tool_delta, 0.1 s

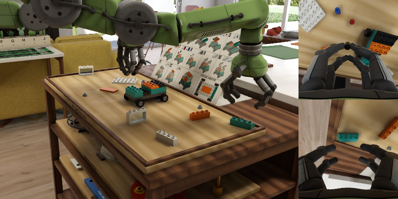R 283 317 875, 9 99 13, -81 0 59, 55, tips 19 -36 135, 18 36 136, -18 35 135, -18 -35 135. L -65 299 1148, 0 100 1, 72 0 -70, 8, tips 19 10 145, 18 -15 146, -18 -5 146, -18 4 146. Base. Camera 404, 0 34 94, 100 -1 0

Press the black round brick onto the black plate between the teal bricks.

R500500500500500500501t500500500i500500500m500500500r500500500 L473548497500499515492t500473484i500540474m500540468r500460469 B500500500
